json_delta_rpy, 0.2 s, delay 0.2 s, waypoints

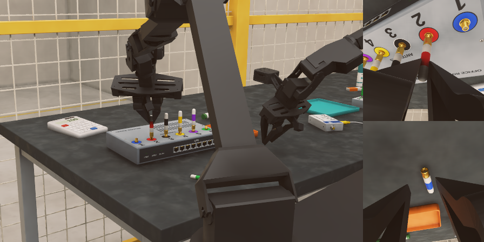R 418 -75 41, 50 -1 -87, 0 100 -2, 26. L 584 150 97, 32 -40 -86, 79 61 0, 7. Camera -217 846 376, 69 -68 -26, -70 -71 2

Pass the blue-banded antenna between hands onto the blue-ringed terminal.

{"right": {"position": {"x": 13.6, "y": 2.1, "z": -24.2}, "rotation": {"roll": 0.5, "pitch": -0.3, "yaw": 0.2}}, "left": {"position": {"x": -0.1, "y": 0.9, "z": -0.3}, "rotation": {"roll": 0.4, "pitch": -0.3, "yaw": 0.7}, "grip": 0.00}}
